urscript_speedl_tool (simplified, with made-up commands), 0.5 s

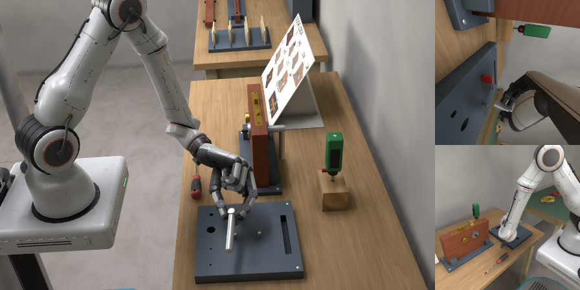R -29 910 988, -3 47 -88, 99 -10 -8, 15, tips 22 48 176, 35 84 178, 10 83 178, -14 58 82, -30 58 74. Base. Camera 1021, -4 57 82, 100 8 0

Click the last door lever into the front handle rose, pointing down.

speedl(in_tool([0.042, -0.032, -0.192, 0.27, 0.72, 0.89]), a=5)
rq_move(254)
set_thumb([0.000, 0.000, 0.000])
set_index([0.000, 0.000, 0.000])
set_middle([0.000, 0.000, 0.000])
set_ring([-0.002, 0.003, -0.002])
set_little([0.000, 0.000, 0.000])
set_base([0.000, 0.000, 0.000])
